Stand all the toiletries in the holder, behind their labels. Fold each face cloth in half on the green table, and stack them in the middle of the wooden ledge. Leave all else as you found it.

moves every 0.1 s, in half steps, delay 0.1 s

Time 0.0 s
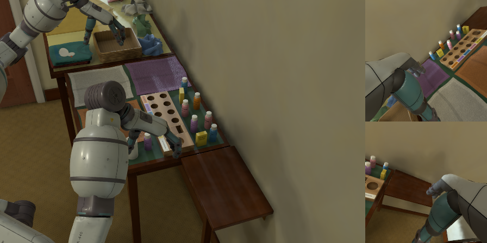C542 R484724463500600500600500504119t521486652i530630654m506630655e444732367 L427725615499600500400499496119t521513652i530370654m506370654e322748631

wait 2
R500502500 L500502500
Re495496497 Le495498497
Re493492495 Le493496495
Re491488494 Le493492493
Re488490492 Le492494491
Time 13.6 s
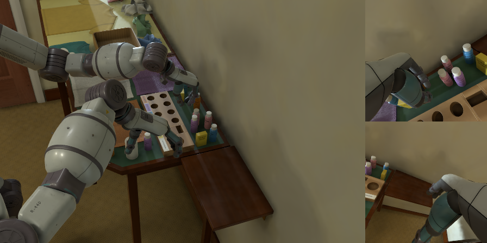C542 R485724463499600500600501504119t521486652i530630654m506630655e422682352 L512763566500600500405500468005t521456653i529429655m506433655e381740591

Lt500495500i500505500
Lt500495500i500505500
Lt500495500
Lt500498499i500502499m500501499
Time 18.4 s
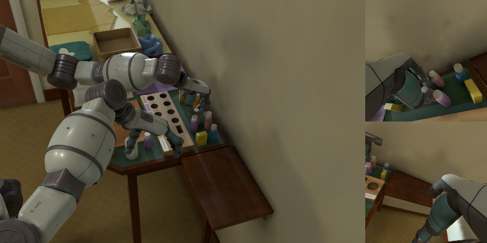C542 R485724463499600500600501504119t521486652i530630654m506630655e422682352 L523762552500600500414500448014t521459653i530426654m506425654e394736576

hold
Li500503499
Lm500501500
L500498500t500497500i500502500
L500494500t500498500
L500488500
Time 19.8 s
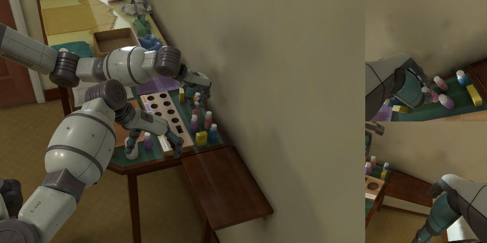C542 R485724463499600500600501504119t521486652i530630654m506630655e422682352 L523752552500600500414500448014t522460654i530426655m506426655e397733576

hold
Lt500498500
hold
hold
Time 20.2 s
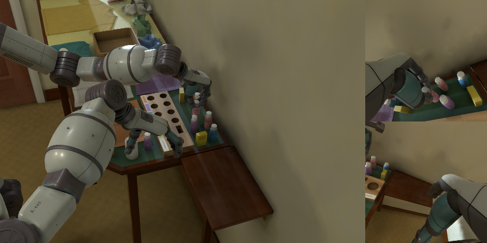C542 R485724463499600500600501504119t521486652i530630654m506630655e422682352 L523752552500600500414500448014t522461654i529426655m506426655e397733576

L496500499
L491498498t500499499
L483498497
L475498497e484510513
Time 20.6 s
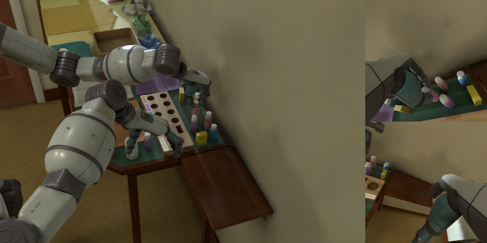C542 R485724463499600500600501504119t521486652i530630654m506630655e422682352 L522751552500600500414500448014t522461654i529426655m506426655e396734577

L465502497e476514515
L458500496e473516517
L452498493e471512530
L448498492e473506542
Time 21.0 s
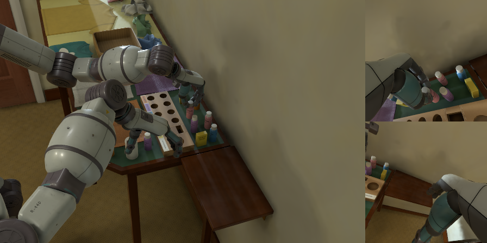C542 R485724463499600500600501504119t521486652i530630654m506630655e422682352 L515751551501600501414501448014t522461653i529426655m506426655e391737581

L450500493e473506538
L454502495e474512523
L464508495
L475514495
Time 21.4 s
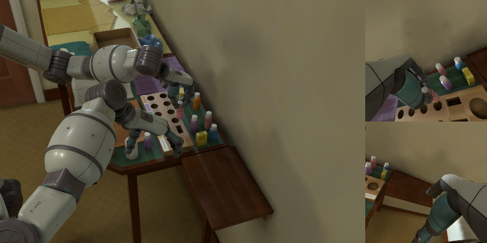C542 R485724463499600500600501504119t521486652i530630654m506630655e422682352 L505751550501600501414501448014t522461653i529426655m506426655e385739586

L487514498
L496512499
L500506502
hold
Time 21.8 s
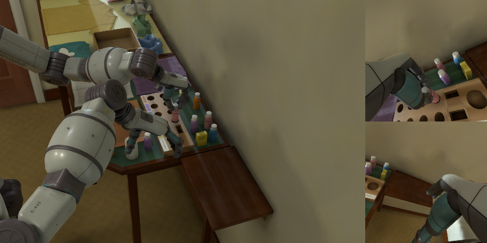C542 R485724463499600500600501504119t521486652i530630654m506630655e422682352 L503754549500600500414500448014t522461653i529426655m506426655e384740586

L500500500
hold
hold
hold
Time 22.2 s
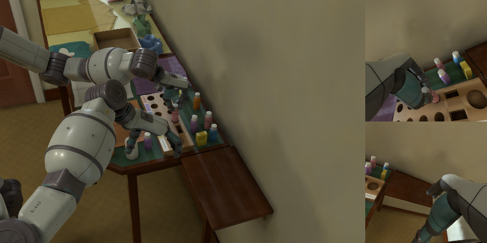C542 R485724463499600500600501504119t521486652i530630654m506630655e422682352 L503754549500600500414500448014t522461653i529426655m506426655e384741586

L500500502
L500502502498500500500
L500506502
L500510502
L502514502
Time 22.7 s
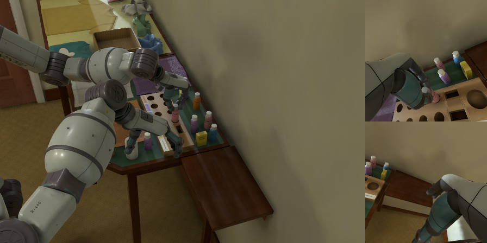C542 R485724463499600500600501504119t521486652i530630654m506630655e422682352 L503755550500600500414500448014t522461653i529426655m506426655e383741586

L500516500
L500516500
L500516500
L500514500
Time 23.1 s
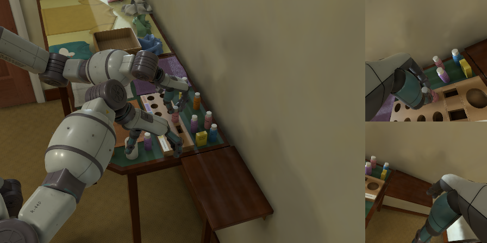C542 R485724463499600500600501504119t521486652i530630654m506630655e422682352 L503757550500600500414500448014t522461653i529426655m506426655e383742586

L500512500
L500508500
L500506500
hold
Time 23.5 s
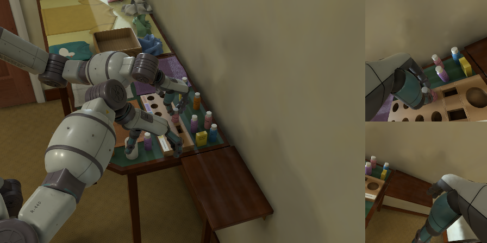C542 R485724463499600500600501504119t521486652i530630654m506630655e422682352 L503760550500600500414500448014t522461653i529426655m506426655e382742586

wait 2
Lt500499500
Lt500499500i500501500
Lt500501500i500499500m500499500
Lt500501500
Lt500502500i500498500m500498500
Lt500502500i500498500m500498500
Lt500505500i500494500m500494500
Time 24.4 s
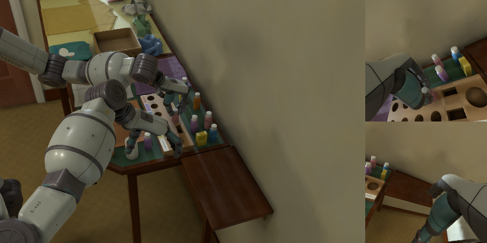C542 R485724463499600500600501504119t521486652i530630654m506630655e422682352 L503760550500600500414500448017t521463653i529425655m506425655e382742586

Lt500507500i500491500m500491500
Lt500505500m500493500
Lt500501500
Li500499500
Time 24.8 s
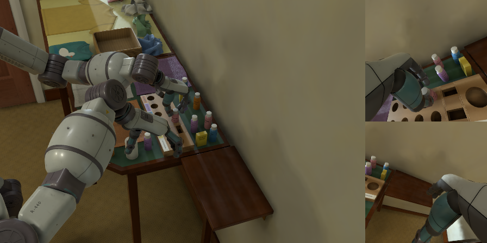C542 R485724463499600500600501504119t521486652i530630654m506630655e422682352 L503760550500600500414500448031t521469653i529417655m506417655e382742586

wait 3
L500496500
L500492500
L500482500
L500476500
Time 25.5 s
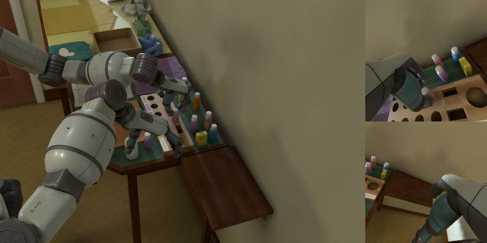C542 R485724463499600500600501504119t521486652i530630654m506630655e422682352 L503759550500600500414500448031t521468653i529416655m506416655e382742586

L504466499
L507462497500502500500e519482504
L523464492
L536476487500504500500
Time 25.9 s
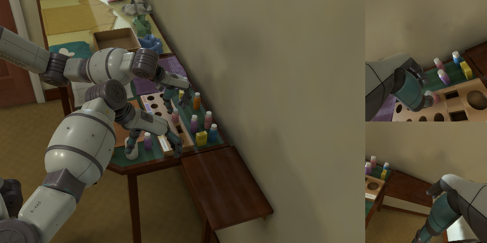C542 R485724463499600500600501504119t521486652i530630654m506630655e422682352 L504752549500600500414500449031t521468653i529416655m506416655e386739586

L545490481500506500500
L549496480500506500500
L549500480500506498500
L548502483500506498500
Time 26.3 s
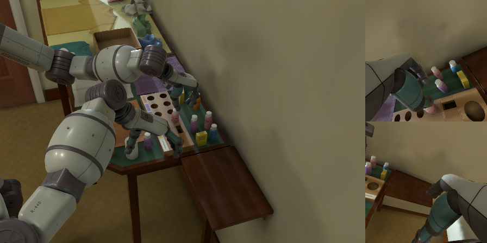C542 R485724463499600500600501504119t521486652i530630654m506630655e422682352 L512750546500600500412499452031t521468653i529416655m506416655e391736583

L542514484
L532528488502504498500
L519540490
L508544498
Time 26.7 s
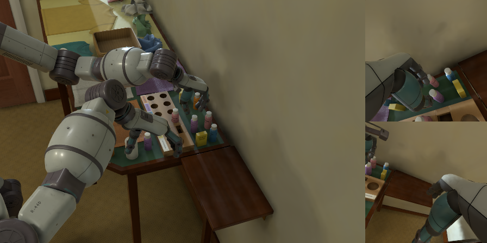C542 R485724463499600500600501504119t521486652i530630654m506630655e422682352 L520753543500600500411500455031t521468653i529416655m506416655e396733578

L500540500e490508502
L500532500
L498522500500500500500
L500516500
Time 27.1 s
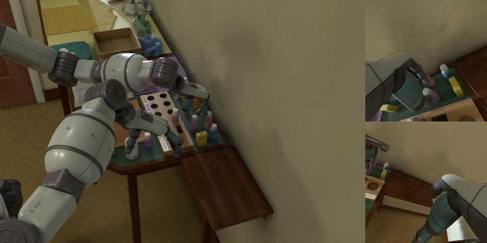C542 R485724463500600500600500504119t521486652i530630654m506630655e422682352 L521760543501600500411501455031t521468653i529416655m506416655e395734578

hold
hold
hold
Lt500498500i500504500m500502500
Lt500494500i500507500m500505500
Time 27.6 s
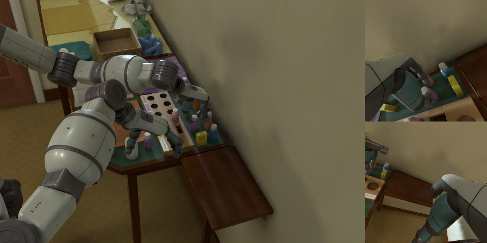C542 R485724463499600500600501504119t521486652i530630654m506630655e422682352 L521762543500600500411500455031t521468653i529416655m506416655e394735577

Li500507500m500505500
Lt500495500i500506500m500505500
Lt500499499i500503499m500501499
Lt500496499i500505499m500502500
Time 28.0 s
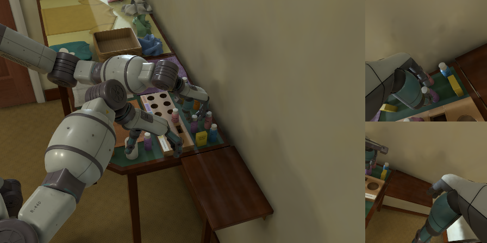C542 R485724463499600500600501504119t521486652i530630654m506630655e422682352 L521762543500600500411500455018t522462653i529424655m506422655e394735577

Lt500499500i500500499
Li500501500m500500501
Lt500497499i500503499m500501499
Lm500500499
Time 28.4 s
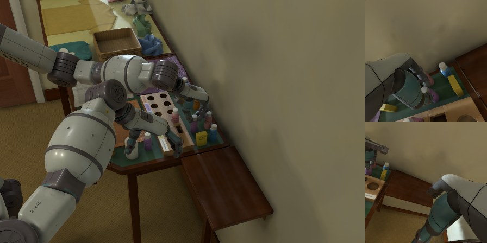C542 R485724463499600500600501504119t521486652i530630654m506630655e422682352 L521762543500600500411500455016t522461653i529425654m506423655e394735577

Lt500496499i500504499m500502499
hold
L500498500t501496499i500504499
L500494500
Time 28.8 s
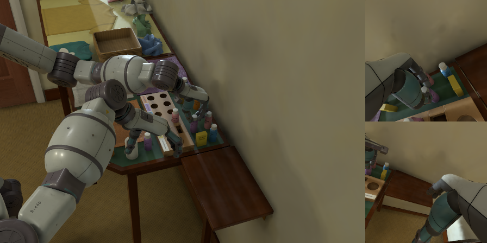C542 R485724463499600500600501504119t521486652i530630654m506630655e422682352 L521762543500600500411500455014t521460653i530427654m506424654e394735577

L500486500
L500478500
L500470500
L500462500
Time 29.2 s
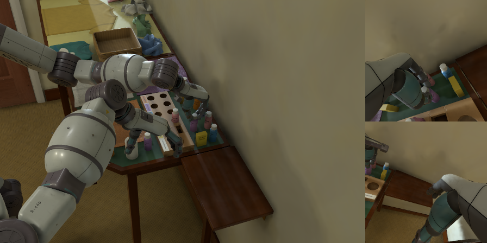C542 R485724463499600500600501504119t521486652i530630654m506630655e422682352 L521760543500600500411500455013t521459652i530427654m506424654e395734578

L497456507
L491456518
L482466536
L475484550
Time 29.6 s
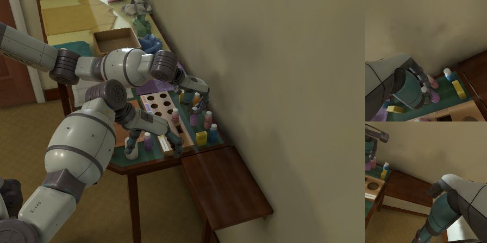C542 R485724463499600500600501504119t521486652i530630654m506630655e422682352 L520751545501600500411501455013t521459652i530427654m506424654e395733581

L470496559
L467500561498498502500e468506547
L464498558
L458502555
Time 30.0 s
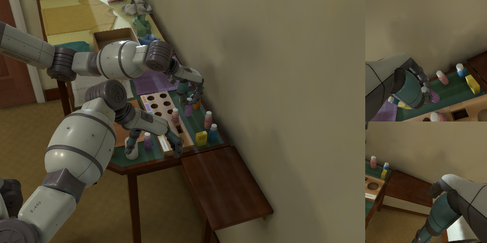C542 R485724463499600500600501504119t521486652i530630654m506630655e422682352 L514750556500600500411500454013t521459652i530427654m506424654e389734589

L453502552
L450500548
L449498542
L451500540
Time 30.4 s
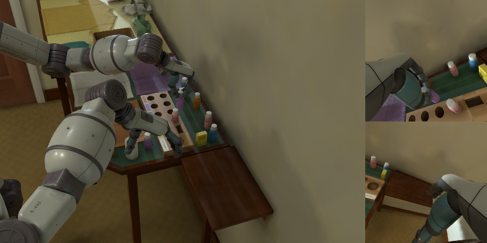C542 R485724463499600500600501504119t521486652i530630654m506630655e422682352 L506750565500600500411500454013t521459652i530427654m506424654e382736595

L454500537
L461506532i500504499e461504532
L470510524
L481516516
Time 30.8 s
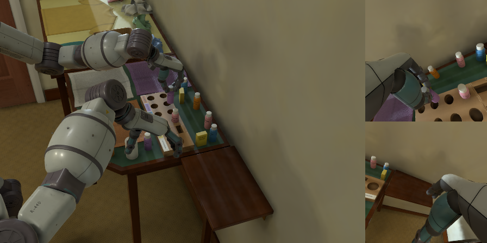C542 R485724463499600500600501504119t521486652i530630654m506630655e422682352 L497750573500600500411500454013t521459652i530427654m506424654e373739602

L489518508
L496516503
L500510500
Lt501496499
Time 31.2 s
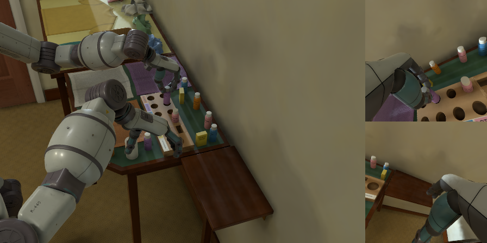C542 R485724463499600500600501504119t521486652i530630654m506630655e422682352 L494754575500600500411500454013t521459652i530427654m506424654e370740604

hold
hold
L500502500t501495499i500504499m500501500
L502504502
L502506502
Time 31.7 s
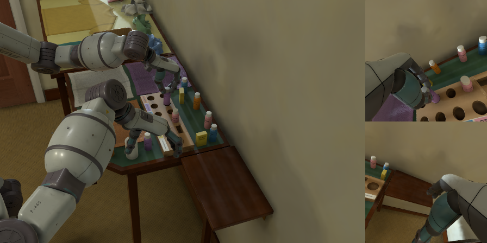C542 R485724463499600500600501504119t521486652i530630654m506630655e422682352 L494755575500600500411500454013t521459652i530427654m506425654e370740604

L502508502i499505499
L500512500t502496500
L500516500502502500500t502497500i500504499
L500516500i500503499
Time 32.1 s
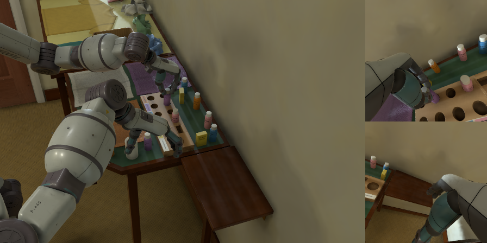C542 R485724463499600500600501504119t521486652i530630654m506630655e422682352 L494757575500600500411500455013t522460653i530428655m506425654e369740603

L500514500t501498499i500502499
L500512500m500499500
L500512500t500499499i500501499
L500510500t500499500
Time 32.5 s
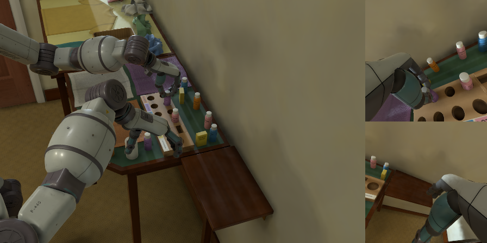C542 R485724463499600500600501504119t521486652i530630654m506630655e422682352 L494759575500600500411500455014t522460653i530427655m506425654e368741603

Lt500497499i500502499
Lt500494499i500504499m500501500
Lt500493499m500502500
Li500505499
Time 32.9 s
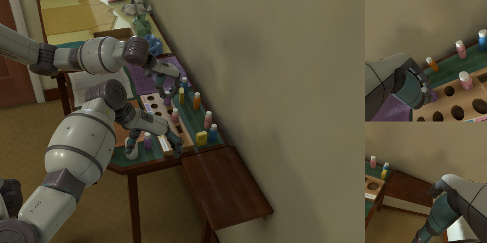C542 R485724463499600500600501504119t521486652i530630654m506630655e422682352 L494760575500600500411500455013t522459653i530427654m506424654e368741603

Lt501495499
Lt501498499i500503499
L500502500t500499500i500501500m500501500
Lt500499500i500499500m500499500
Lt500499500
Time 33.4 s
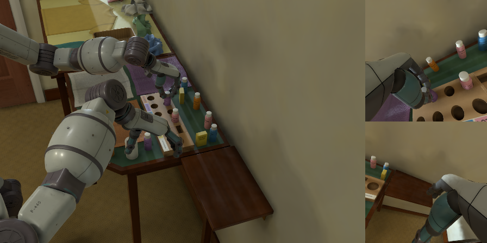C542 R485724463499600500600501504119t521486652i530630654m506630655e422682352 L494760575500600500411500455013t522460653i530428654m506425654e368741603

Lt500500499i500499500m500498500
L500500500t500501500i500499500
Lt500502500i500498500m500498500
Lt500505500i500494500m500495500
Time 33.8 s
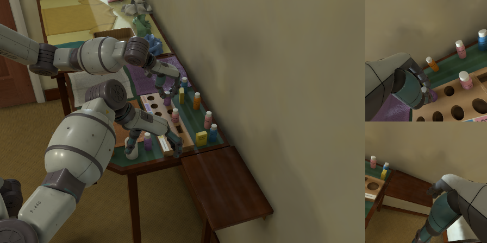C542 R485724463499600500600501504119t521486652i530630654m506630655e422682352 L494760575500600500411500455015t522460653i530426655m506423654e368741603

Lt500508500i500490500m500492500
Lm500494500
hold
Lm500499500
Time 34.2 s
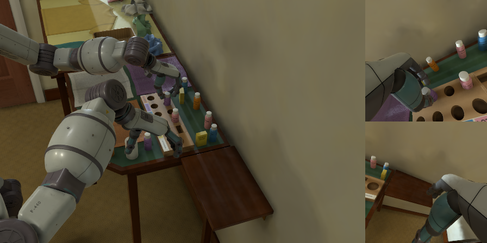C542 R485724463499600500600501504119t521486652i530630654m506630655e422682352 L494760575500600500411500455031t521468653i530417655m506416654e368741603

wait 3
L500496500
L500490500
L500480500
L500472500
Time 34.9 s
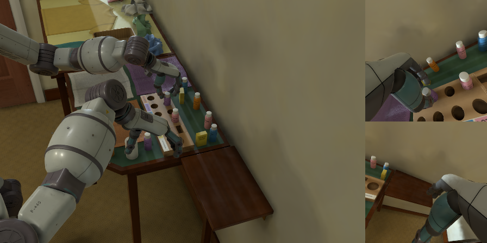C542 R485724463499600500600501504119t521486652i530630654m506630655e422682352 L494758575500600500411500455032t521468653i530416655m506415654e368741603

L505462503
L512460508
L520470519498512500500
L527490525498524500500
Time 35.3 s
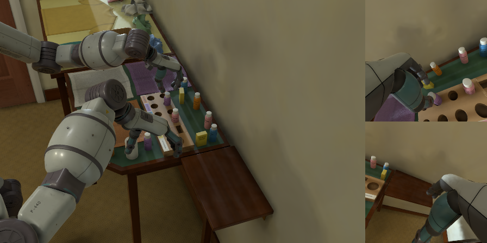C542 R485724463499600500600501504119t521486652i530630654m506630655e422682352 L496752576500600500411500455032t521468653i530416655m506415654e371739604

L535502536500532500500e504472534
L540508539500532498500e508472531
L542512539500532498500e509472527
L539516535498532498500
